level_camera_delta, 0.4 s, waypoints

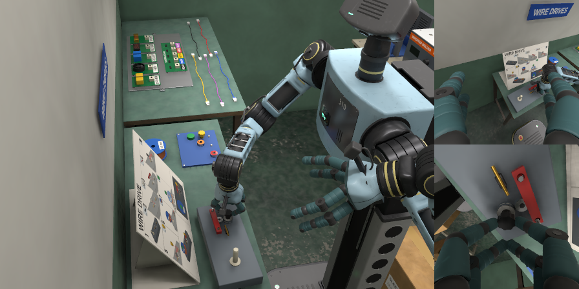R 51 970 898, 5 97 24, -97 -1 23, 20, tips 17 -18 129, 19 18 130, -19 6 127, -19 -5 127. L 174 546 545, -81 51 30, 29 -10 95, 112, tips 19 66 131, 19 -66 131, -19 -66 131, -19 66 131. Base. Camera 1056, 1 62 78, 100 -1 0

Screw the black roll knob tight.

R500500499500500500521t501489501i500511500m500517503r500482503 L500500500500500500500 B500500500
